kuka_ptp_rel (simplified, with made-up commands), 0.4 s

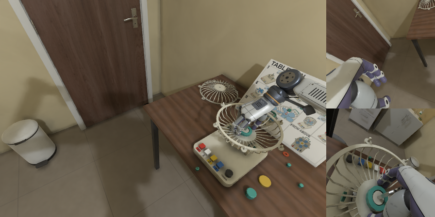R joints 80 40 -89 61 123 -85 -99, 587 -240 136, 1 1 -100, -43 90 1, 62, tips 15 8 124, 24 85 125, 7 86 126, -10 40 66, -22 39 59. L joints 90 119 -46 127 110 -87 15, 280 450 426, 0 0 -100, -100 0 0, 26, tips 15 -26 124, 24 -67 126, 6 -67 125, -10 -40 66, -22 -39 59. Torso joints 682. Base. Head 10 44. Camera 131 14 638, 71 13 -69, 17 -98 0

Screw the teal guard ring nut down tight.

R: PTP_REL {A1 0.28, A2 -5.39, A3 0.07, A4 -6.90, A5 -3.33, A6 -9.45, A7 -13.40}
R: GRIP(48.9)
R: SET_thumb({thumb_x -0.9, thumb_y 6.1, thumb_z 0.0})
R: SET_index({index_x 0.0, index_y -8.2, index_z 0.0})
R: SET_middle({middle_x 0.0, middle_y -8.9, middle_z 0.0})
L: PTP_REL {A1 -0.05, A2 -0.12, A3 0.24, A4 0.12, A5 0.01, A6 -0.12, A7 0.24}
L: GRIP(27.0)
